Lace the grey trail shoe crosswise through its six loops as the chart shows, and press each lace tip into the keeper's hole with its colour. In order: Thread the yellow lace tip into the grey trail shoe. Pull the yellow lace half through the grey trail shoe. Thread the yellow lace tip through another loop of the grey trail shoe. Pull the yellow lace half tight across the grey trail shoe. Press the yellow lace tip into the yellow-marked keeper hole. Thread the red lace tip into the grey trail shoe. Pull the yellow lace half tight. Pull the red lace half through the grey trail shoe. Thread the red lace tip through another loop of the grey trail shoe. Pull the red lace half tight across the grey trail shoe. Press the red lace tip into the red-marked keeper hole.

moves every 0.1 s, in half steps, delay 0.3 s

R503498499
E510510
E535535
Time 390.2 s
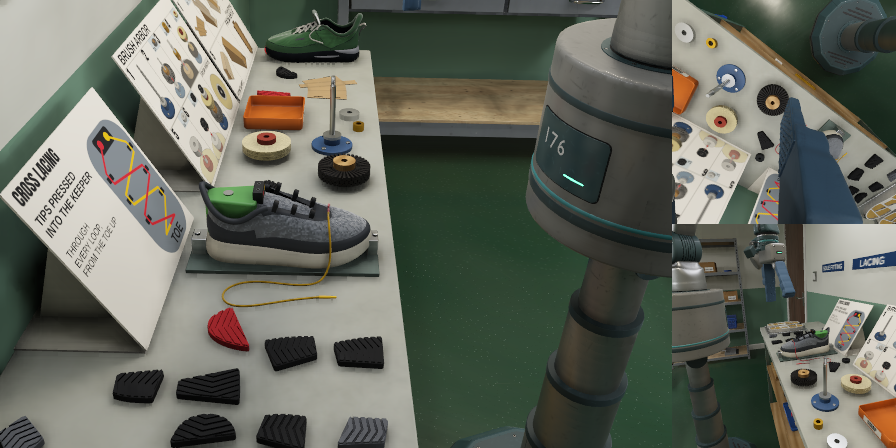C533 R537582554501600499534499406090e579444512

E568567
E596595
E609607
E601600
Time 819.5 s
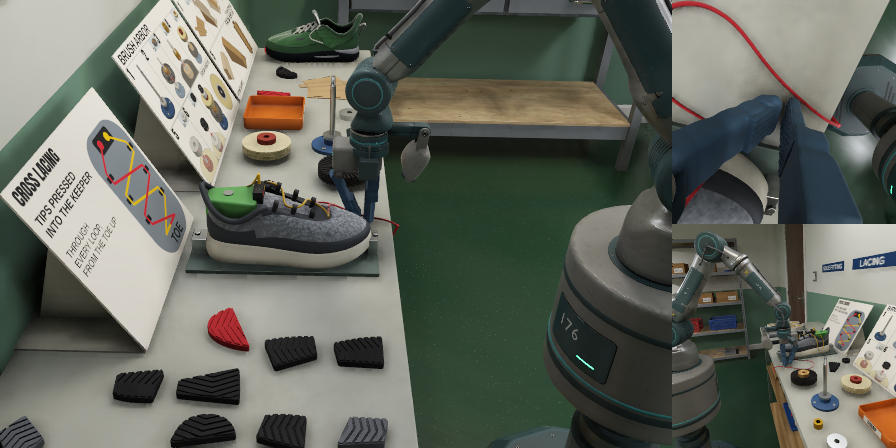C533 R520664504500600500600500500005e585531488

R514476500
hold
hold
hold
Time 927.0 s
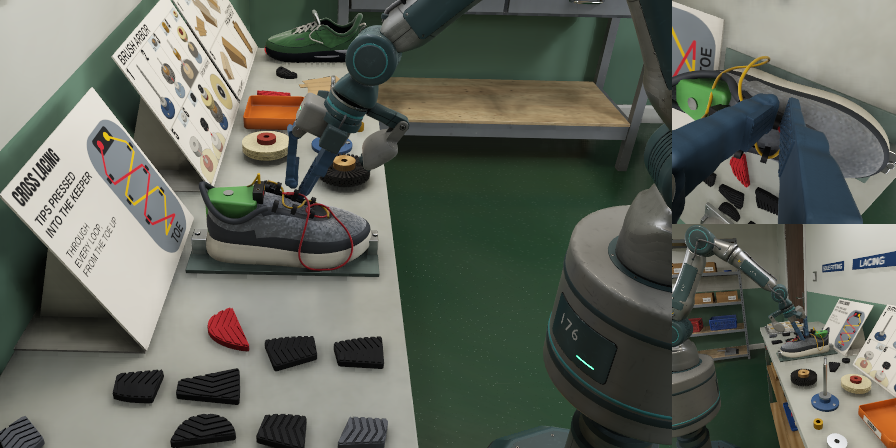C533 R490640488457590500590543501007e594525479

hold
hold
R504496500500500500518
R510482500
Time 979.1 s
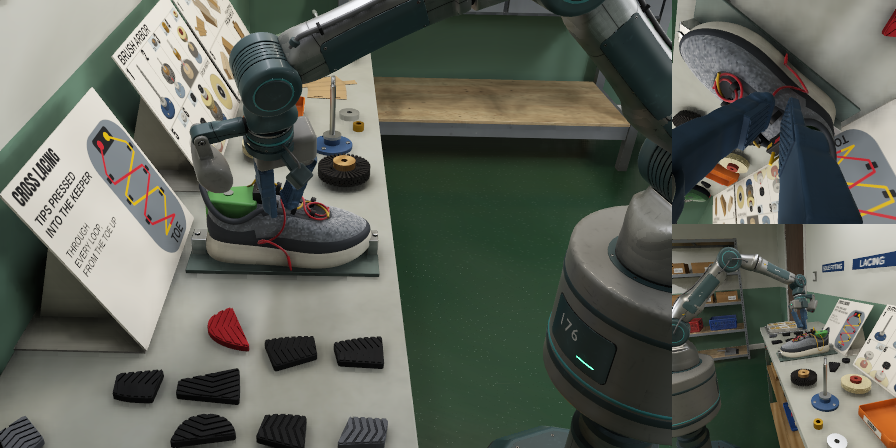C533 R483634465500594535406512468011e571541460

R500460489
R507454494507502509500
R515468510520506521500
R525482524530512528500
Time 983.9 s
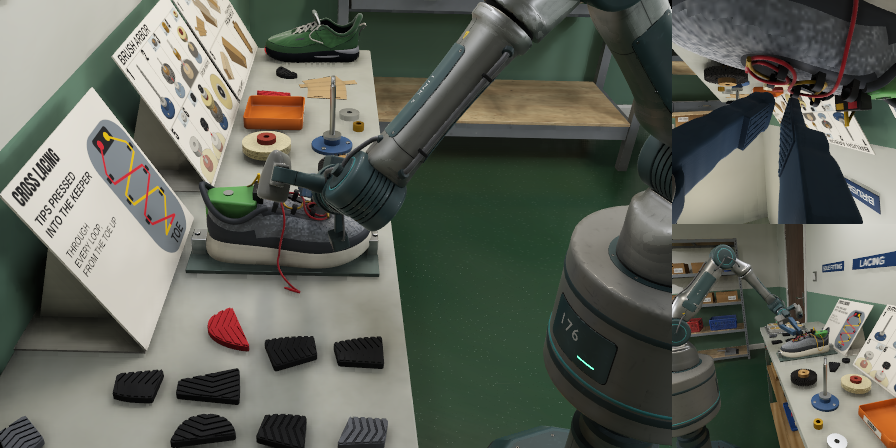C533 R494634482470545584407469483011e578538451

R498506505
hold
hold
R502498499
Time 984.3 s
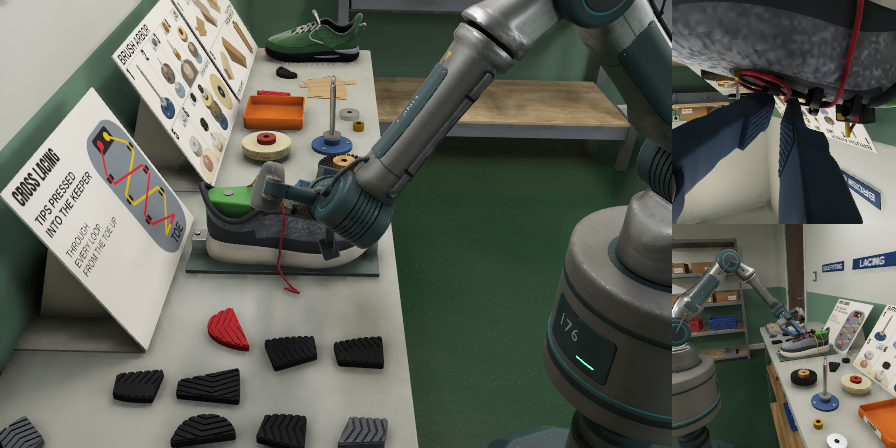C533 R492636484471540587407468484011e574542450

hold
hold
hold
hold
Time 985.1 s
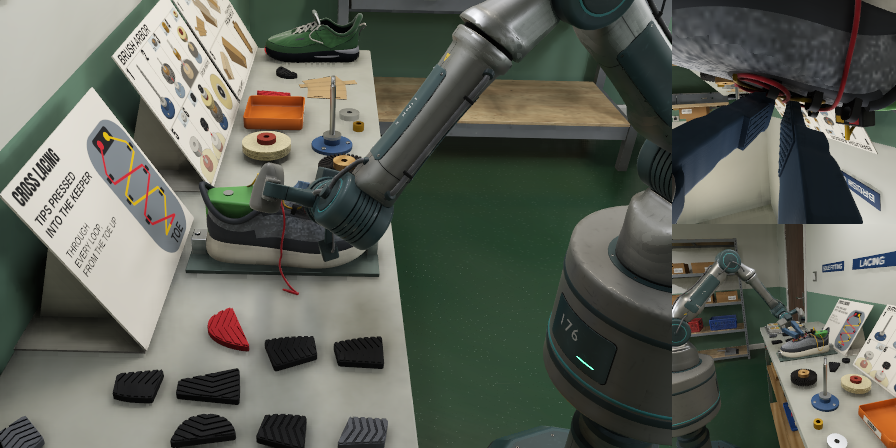C533 R492637484471540587407468484011e573542450

hold
hold
hold
hold
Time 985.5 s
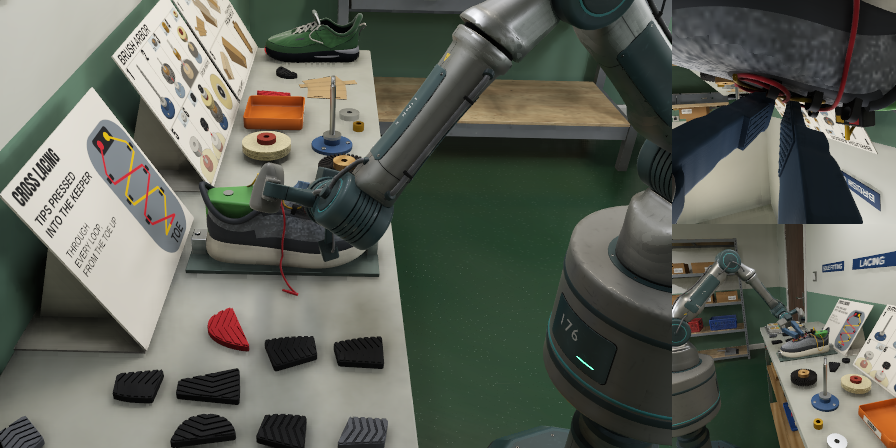C533 R492637484471540587407468484011e573542450

hold
hold
hold
hold
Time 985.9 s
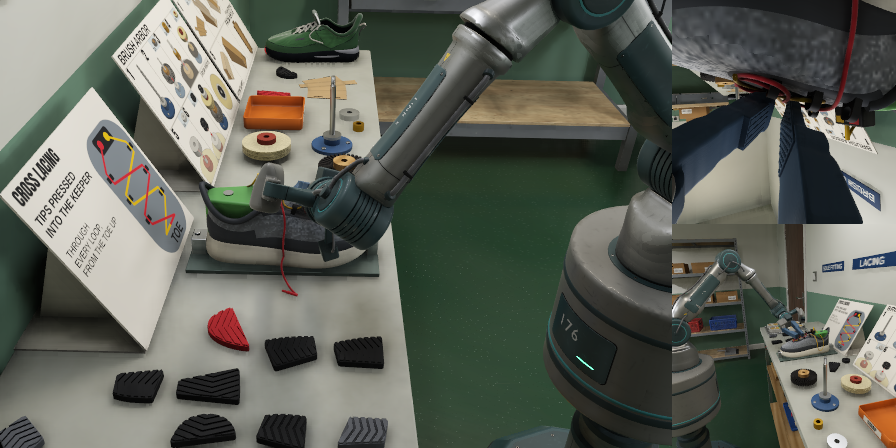C533 R492637484471540587407468484011e573542450

hold
hold
hold
hold
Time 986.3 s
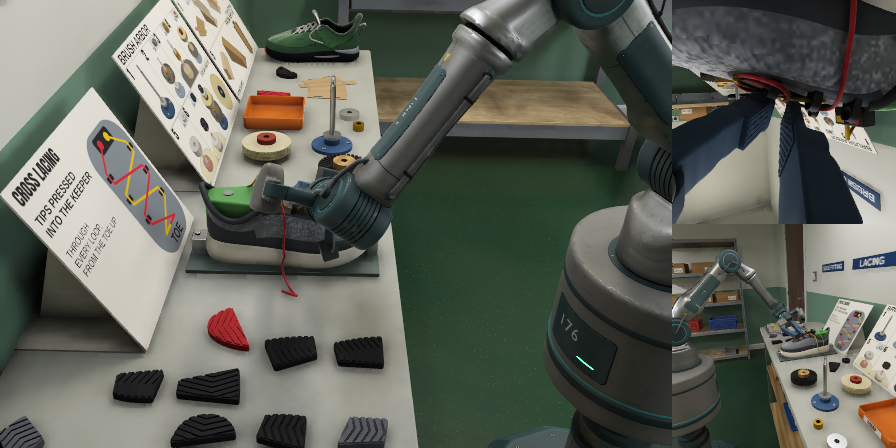C533 R492637484471540587407468484011e573542450

hold
R501500502
R500504500
R500502500
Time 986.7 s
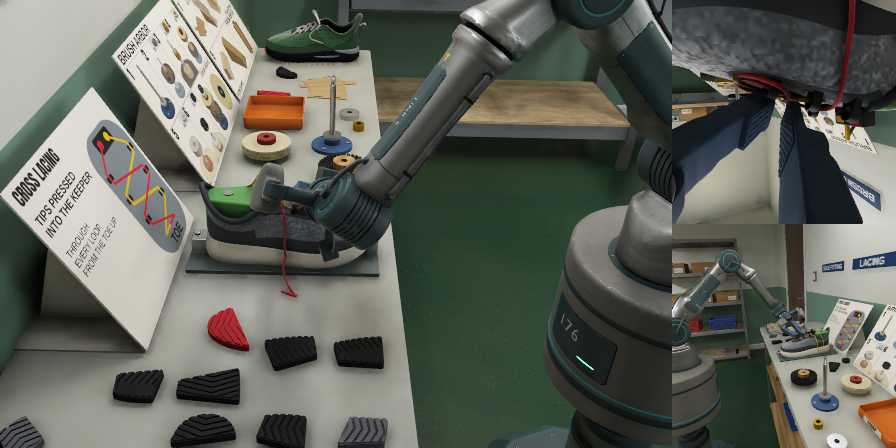C533 R492637484471540587407468484011e573542450

hold
hold
hold
hold
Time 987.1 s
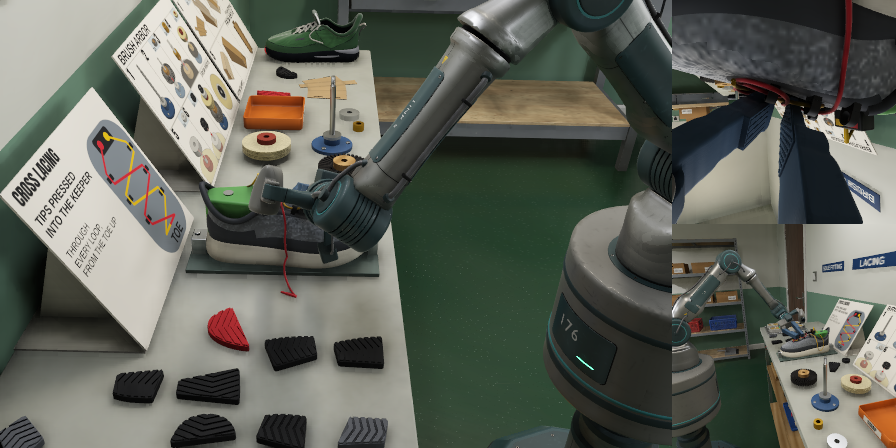C533 R492637484471540587407468484011e573543450

hold
hold
hold
hold
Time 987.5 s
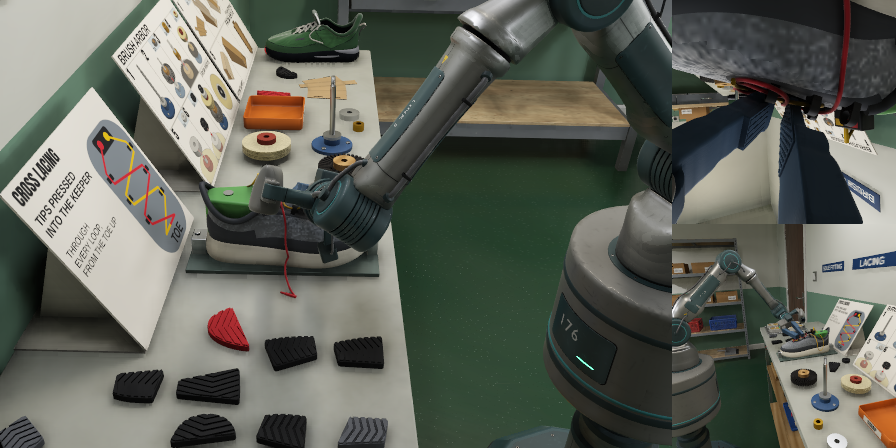C533 R492637484471540587407468484011e573543450

hold
hold
hold
hold
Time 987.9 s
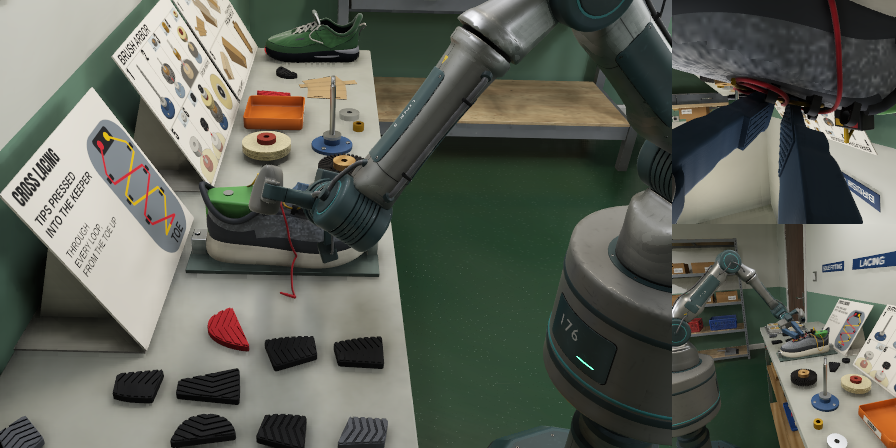C533 R492637484471540587407468484011e573543450

hold
hold
hold
hold
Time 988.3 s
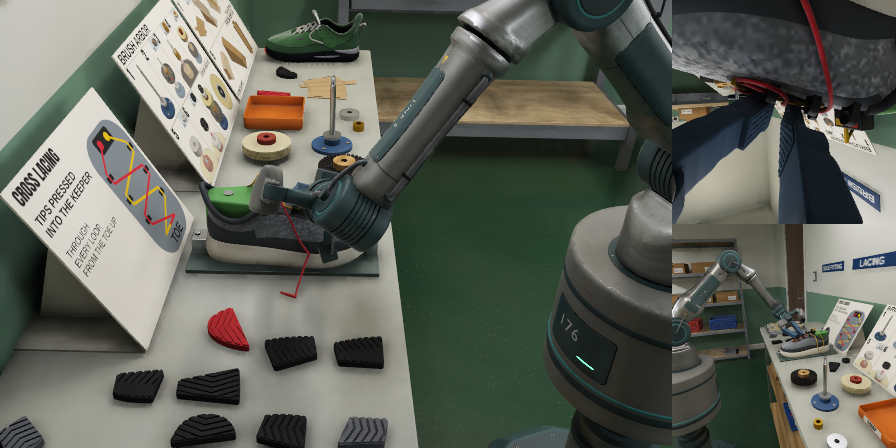C533 R492637484471540587407468484011e573543450

hold
hold
hold
hold
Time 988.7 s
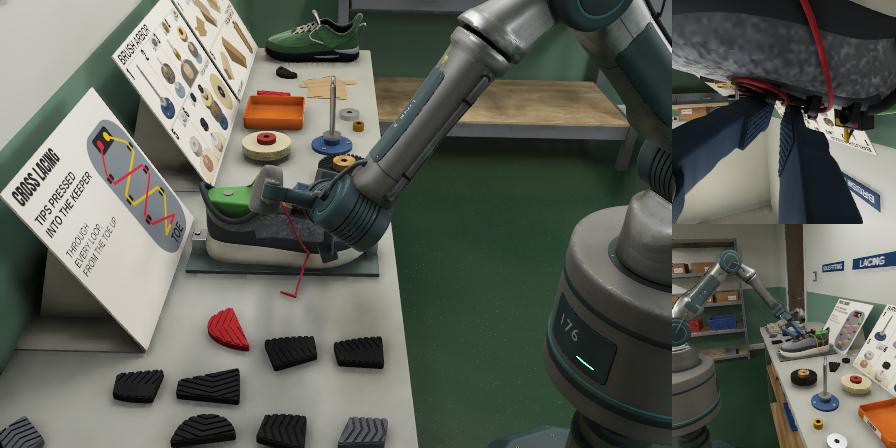C533 R492637484471540587407468484011e573543450

hold
hold
hold
hold
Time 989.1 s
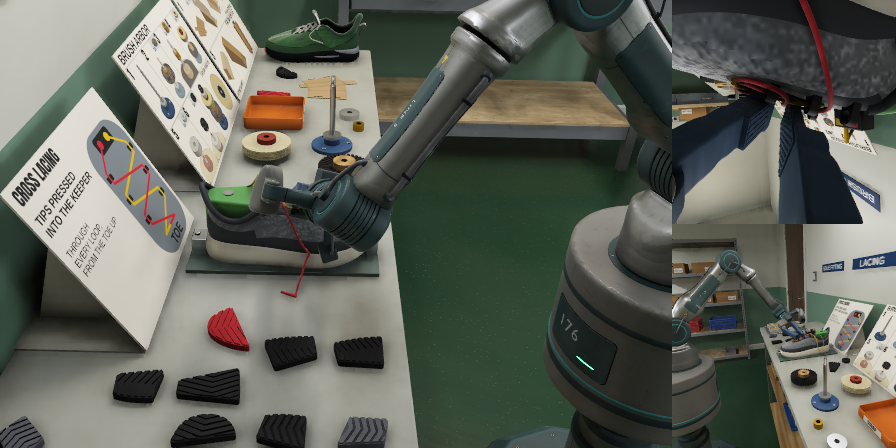C533 R492637484471540587407468484011e573543450

hold
hold
hold
hold
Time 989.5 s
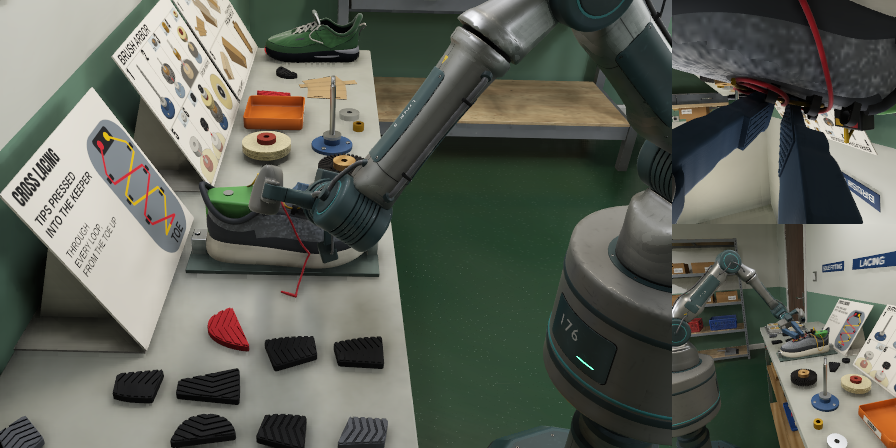C533 R492637484471540587407468484011e573543450

R503498501500500500489
hold
hold
hold
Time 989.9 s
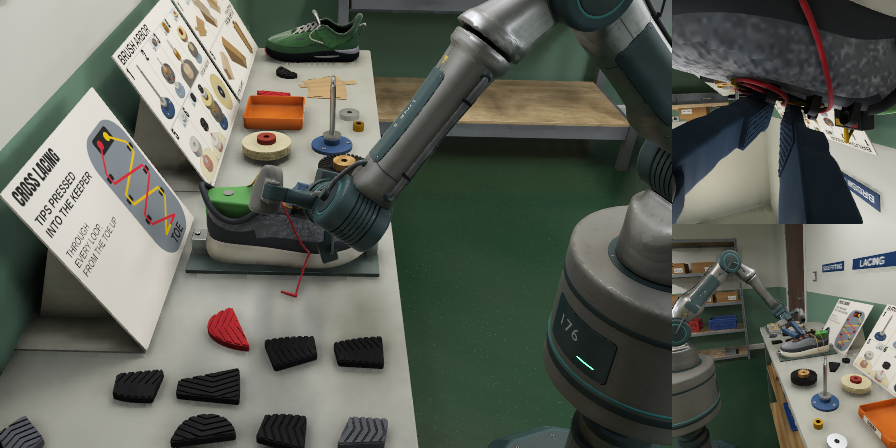C533 R492637484471540587407468484011e573543450

hold
hold
hold
hold
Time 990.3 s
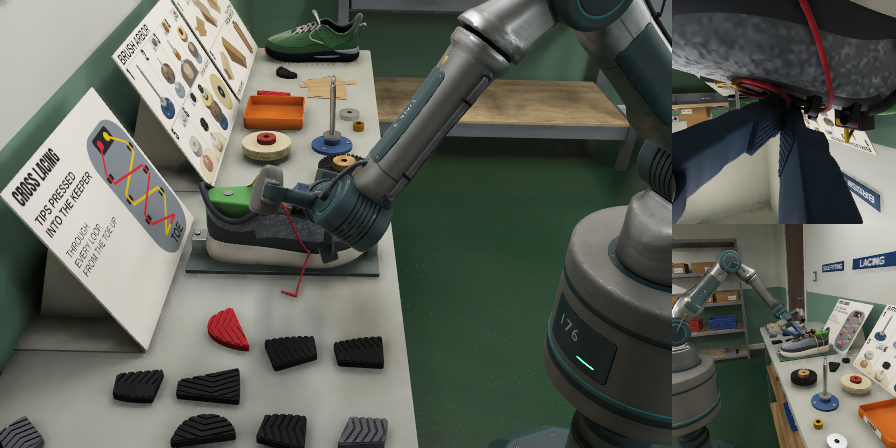C533 R492637484471540587407468484000e573543450

hold
hold
hold
R504494498
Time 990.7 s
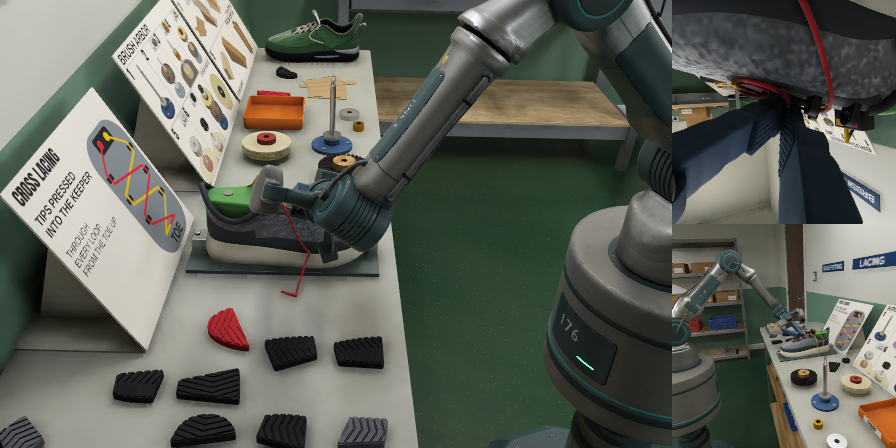C533 R492637484471540587407468484000e573543450

R505490497
R507488497
R506488495
R505488496
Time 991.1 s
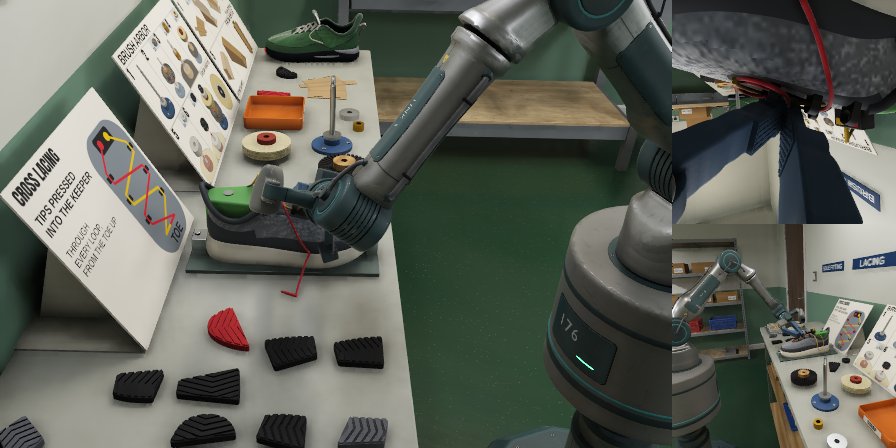C533 R492637484471540587407468484000e573543450

R505488496
hold
hold
R503496501
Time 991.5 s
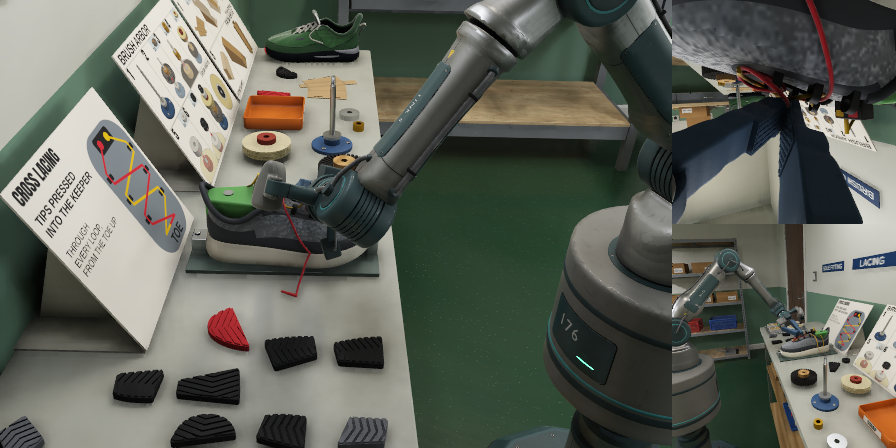C533 R493635483471540587407468483000e574541450

hold
hold
hold
hold
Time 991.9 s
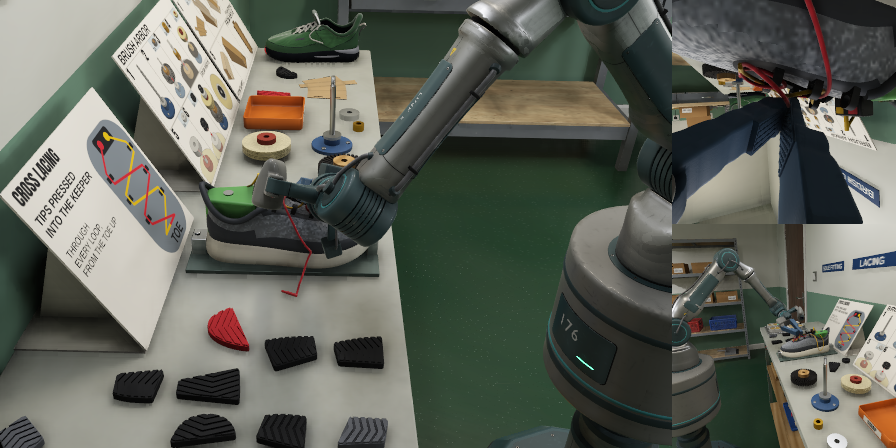C533 R493634483471540587407468483000e575541450

hold
hold
hold
hold
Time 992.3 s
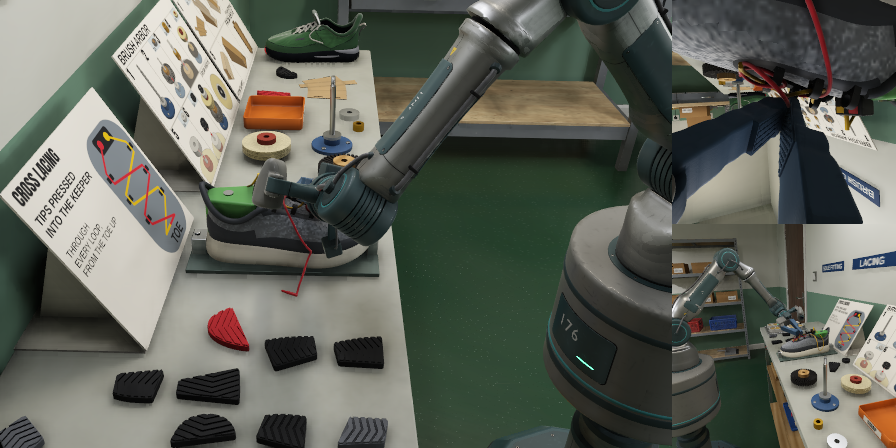C533 R493634483471540587407468484000e575541450

hold
hold
hold
hold
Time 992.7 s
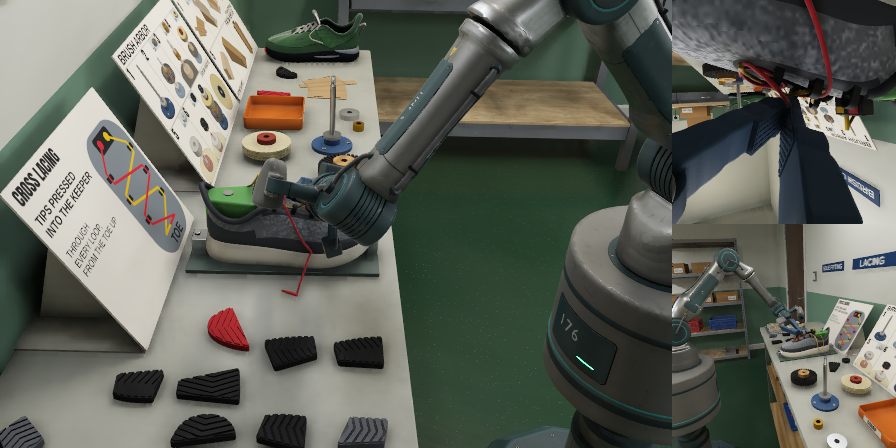C533 R493634483471540587407468484000e575541450

hold
hold
hold
hold
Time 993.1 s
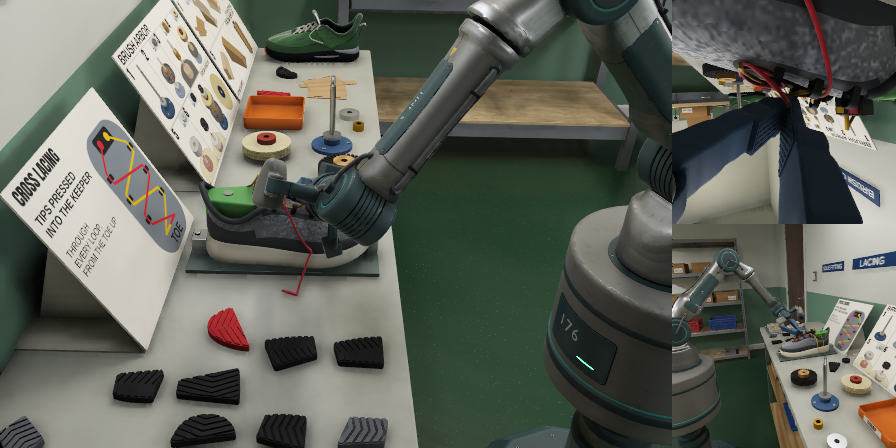C533 R493634483471540587407468484000e575541450

hold
hold
hold
R509498491497502488500
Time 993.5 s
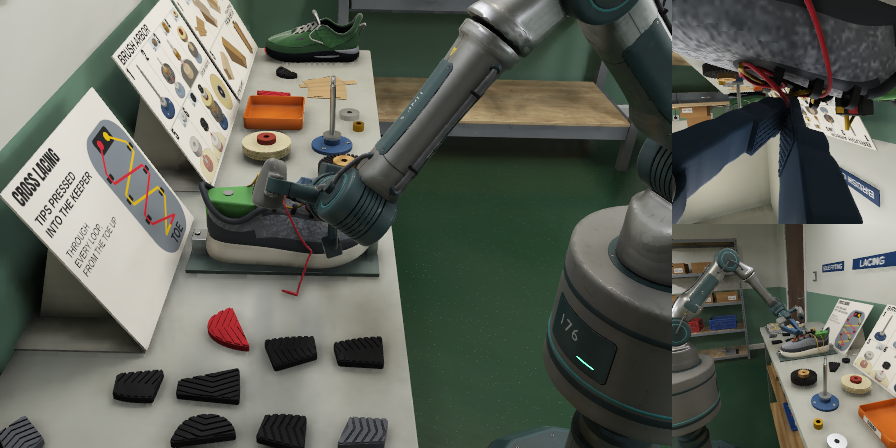C533 R493634483471540587407468484000e575541450

R518496483493506475500
R523496478490506470500
R523498480491506471500
R525502483493506477500
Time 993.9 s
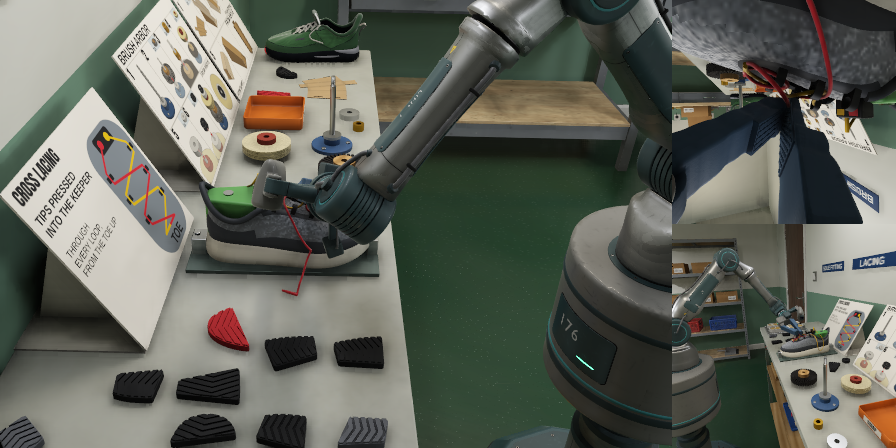C533 R494634482475543587405474485000e575541450

R526506483494504481500
R527508482493504480500
R528510484494504482500
R527510483495504482500
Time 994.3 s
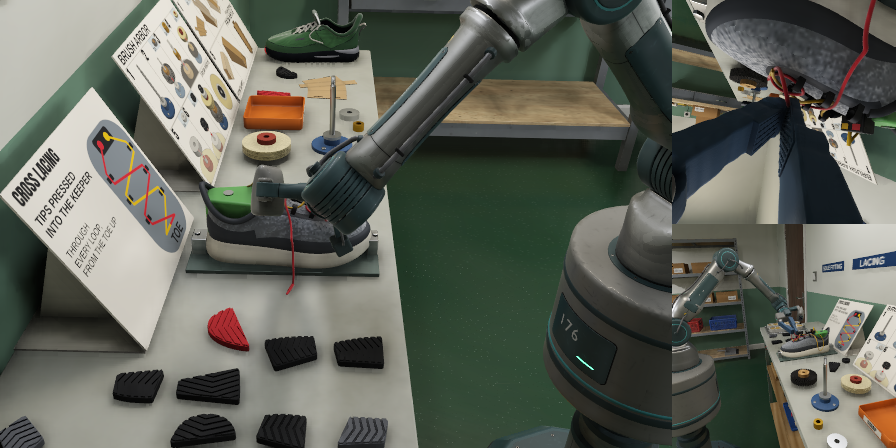C533 R499635477488552585401492490000e576541449

R525508484495504484500
R517504490495502489500
hold
hold
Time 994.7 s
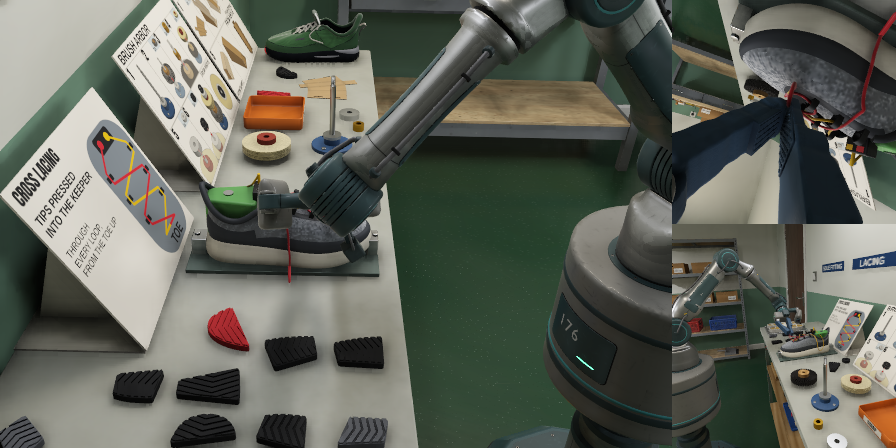C533 R505637473497556583400506493000e575541448

hold
hold
hold
R511500504
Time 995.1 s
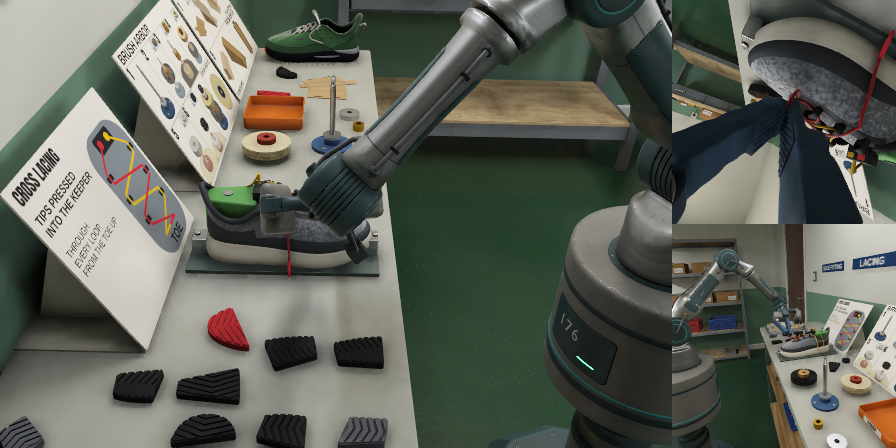C533 R506638473499558582401509493000e575541448

R523504506
R529504507
R529504507
R529506509
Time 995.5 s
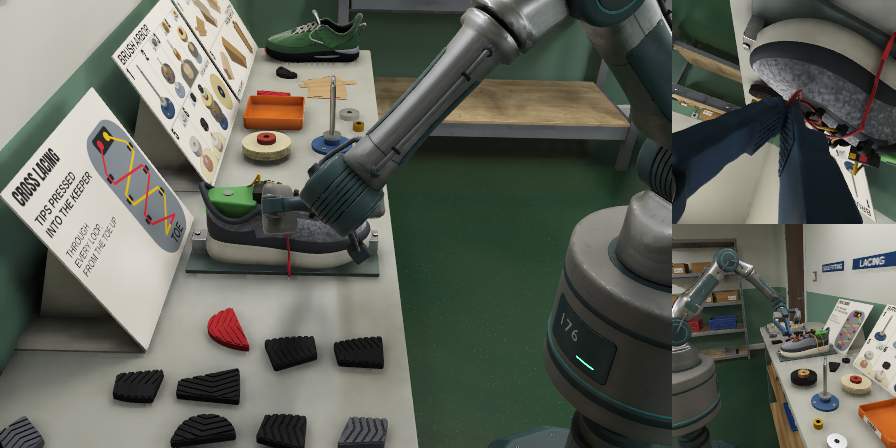C533 R507638473500558582401509493000e576541448

R527504509
R517502505
hold
hold
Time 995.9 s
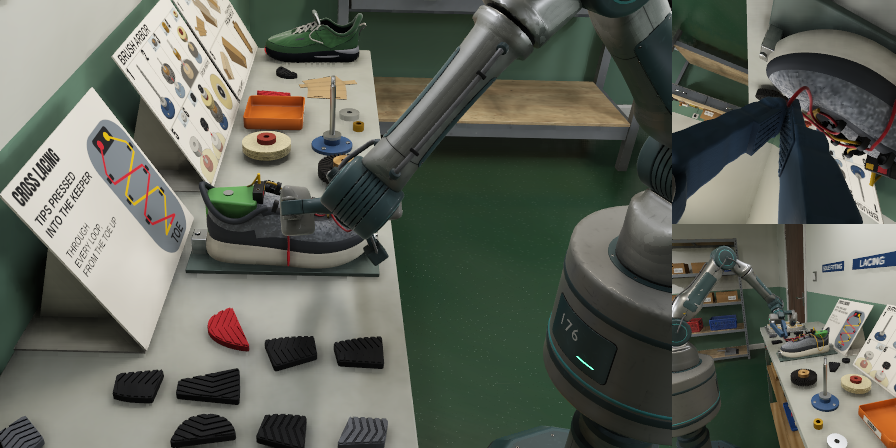C533 R513640475499557582401509493000e578538449

hold
hold
hold
hold
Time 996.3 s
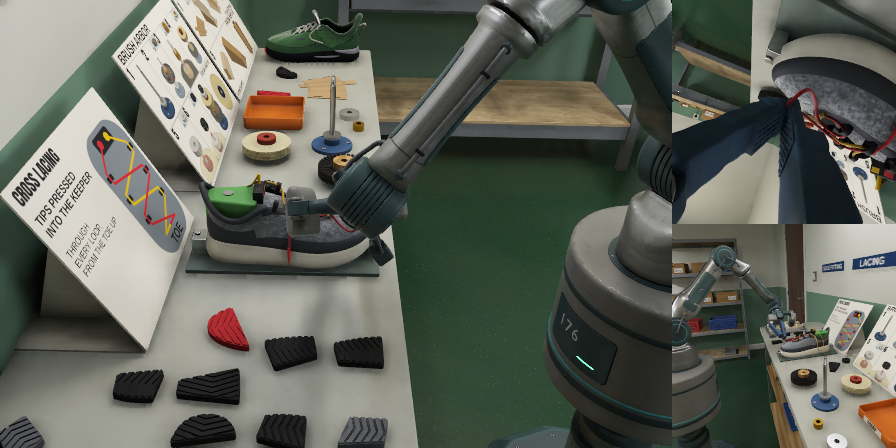C533 R514640475499558582401509493000e579538449

hold
hold
R499476506
R494456511
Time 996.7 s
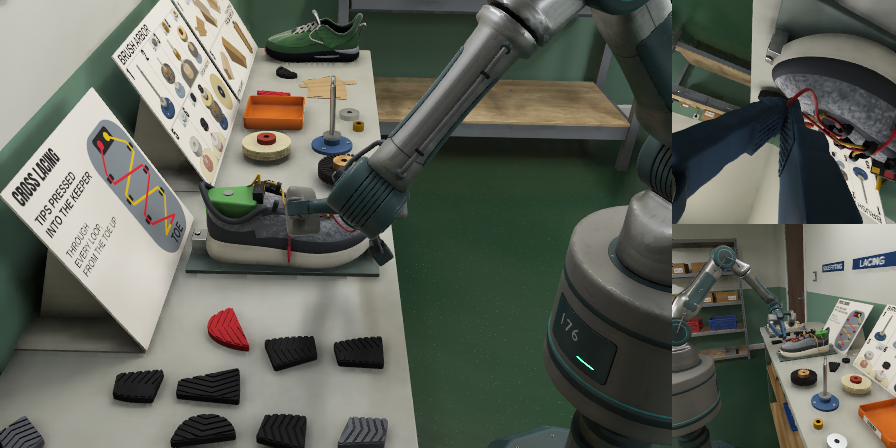C533 R514640475499558582401509493000e579538449

R491448515
R489450516500502502500
R484452521489510506500
R478454525478518510500
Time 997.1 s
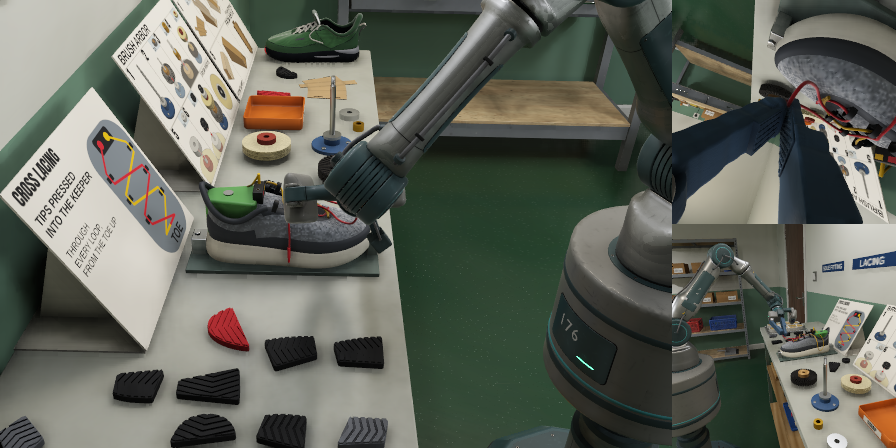C533 R513634477499558582401509493000e581536450

R473456527472524515500
R471460529469526517500
R471468533467526517500
R470474538466526516500
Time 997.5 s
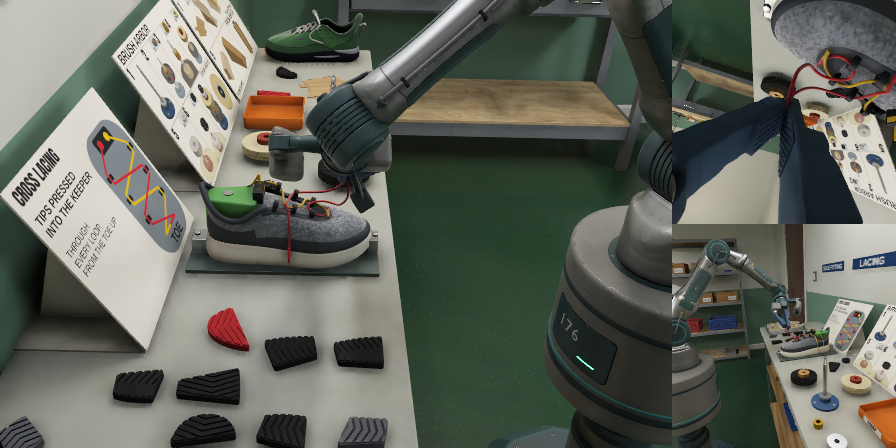C533 R509625481503566575400503502000e584532456

R471484542466526516500
R472494544466526519500
R476504543466526519500
R479510542468526516500
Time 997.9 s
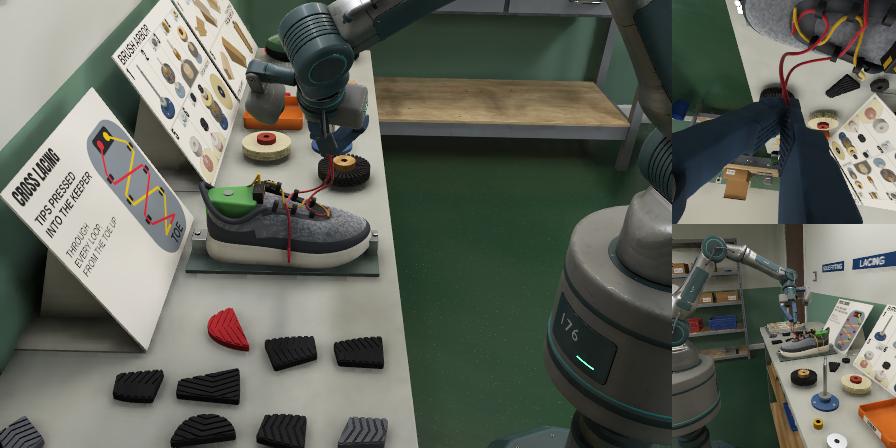C533 R502619488508583554403494523000e585530465

R483520540471522515500
R487528540475520512500
R492532539477518512500
R493530535479516512500
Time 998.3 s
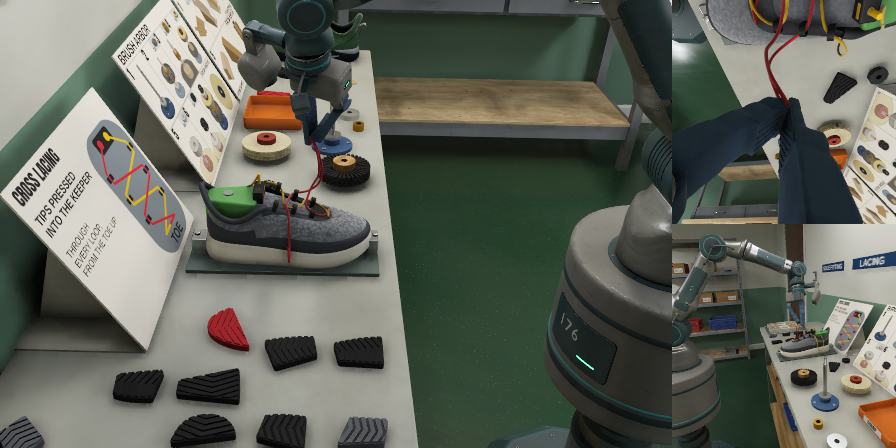C533 R496621498505595531410491543000e584531474

R497518521487510509500
hold
hold
hold
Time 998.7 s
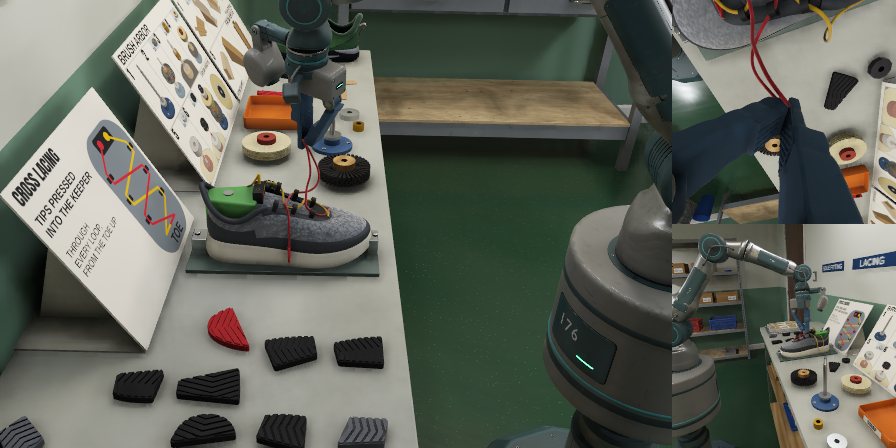C533 R494628506500599515417492556000e582532482

hold
hold
hold
R505496497
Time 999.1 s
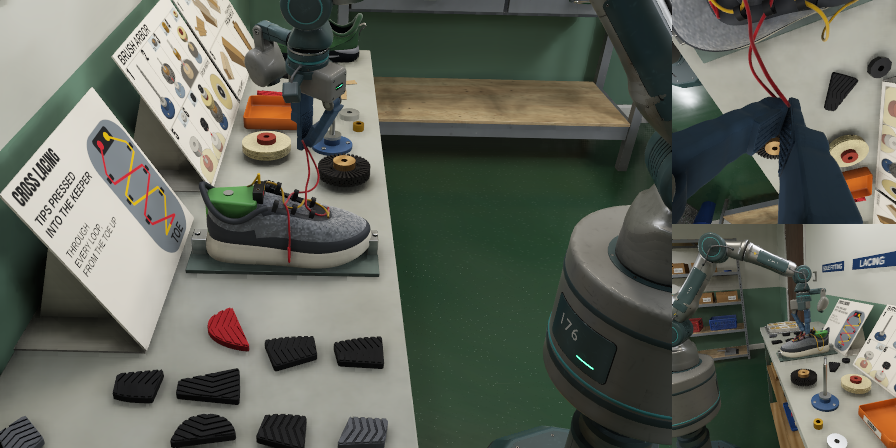C533 R493628506500599514418492556000e582532483

hold
hold
hold
R499516508487502499500
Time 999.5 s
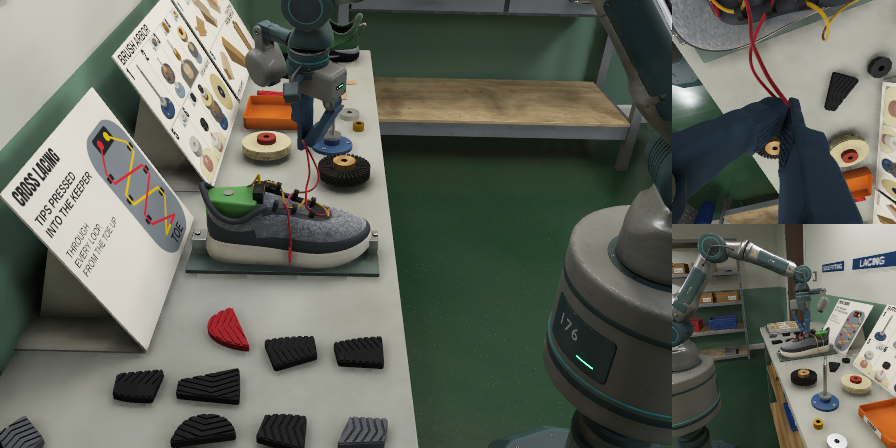C533 R494628506500599514418492556000e583532483

R496536515474504498500
R496546522470506499500
R496542518468506501500
R498540511468506501500
R499540506470504500500
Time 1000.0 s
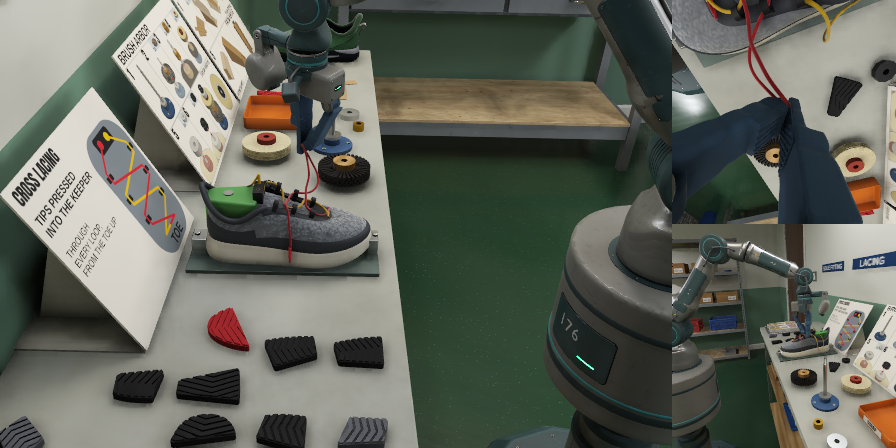C533 R493632507501600505419498558000e580534486

R500540497474504500500
R503540490477504500500
R504540486477504501500
R506538485480504501500
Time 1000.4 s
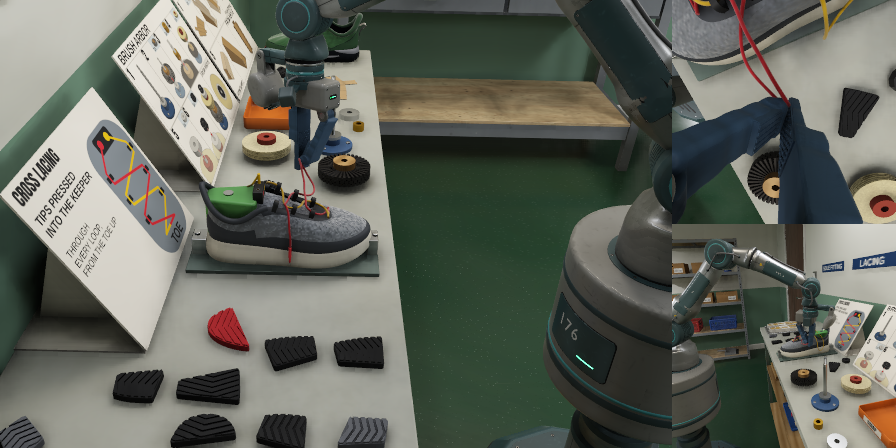C533 R492641510501598482421512560000e575540495

R505534485487502500500
R504530483493502501500
R502526482
R502524485
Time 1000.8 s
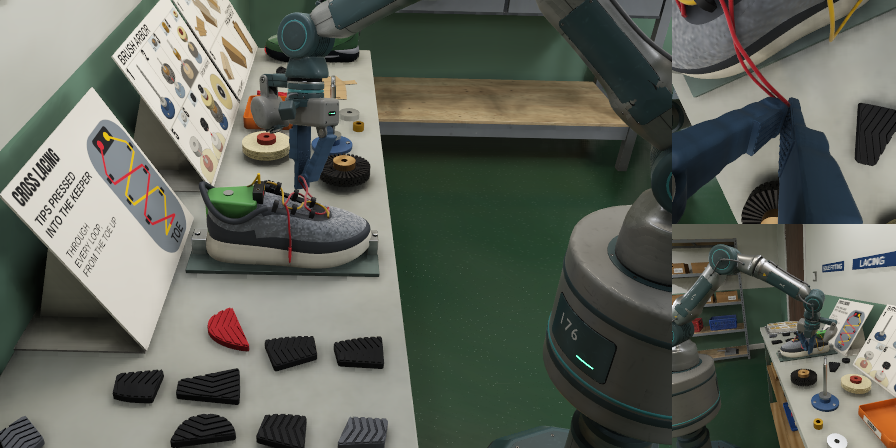C533 R492651508500594466423522560000e571546500

R503514492
hold
hold
R501496499
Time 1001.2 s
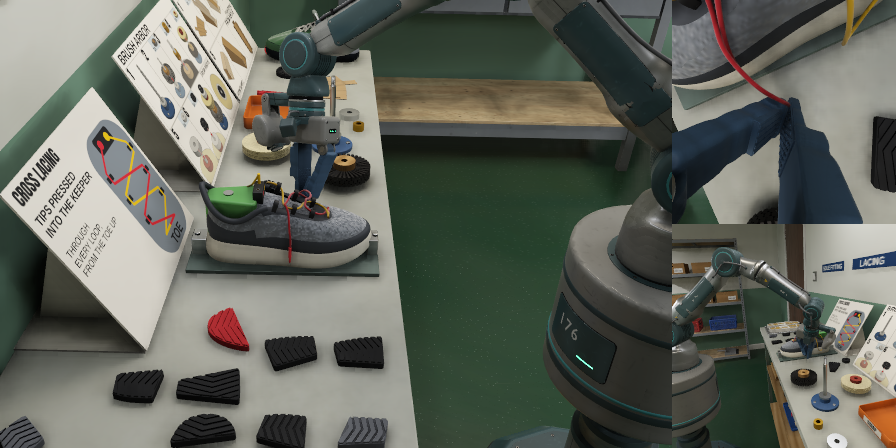C533 R492657504500593463423524560000e569548500

hold
hold
R503498500500500500514
R504498499500500500513
hold
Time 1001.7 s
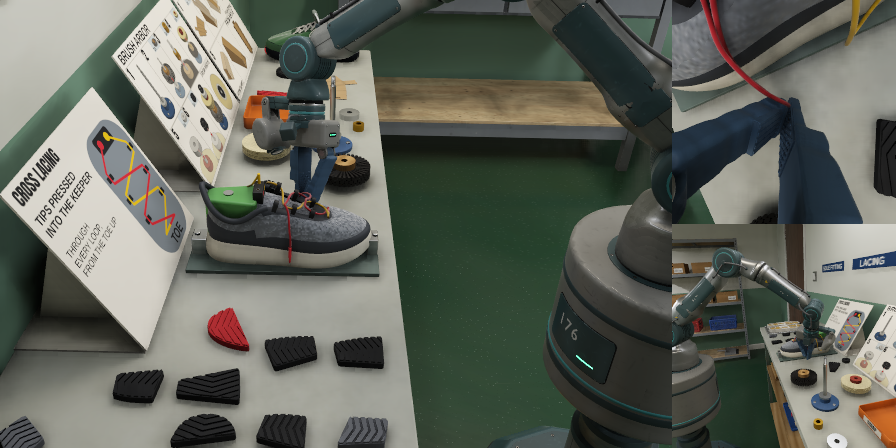C533 R492658504500593463423524560000e569548500

R501496499
hold
hold
R503482506
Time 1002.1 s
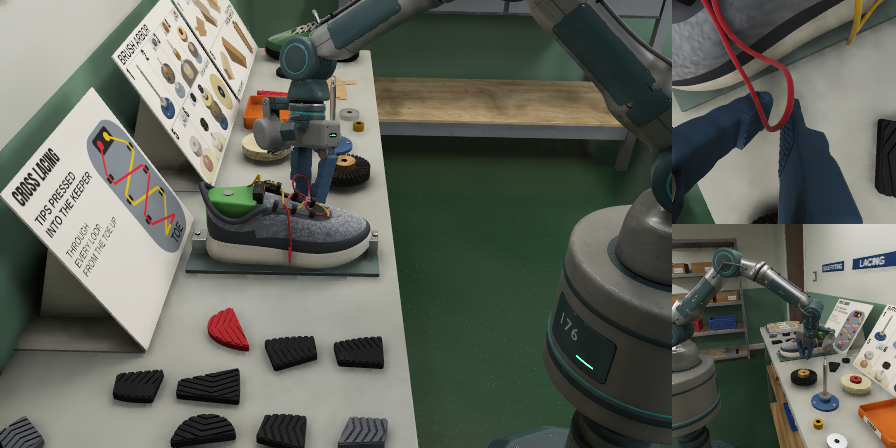C533 R492658504500593463423524560013e569548500

R503458521
R504436529501496501500
R505428523504490502500
R501422504511480504500
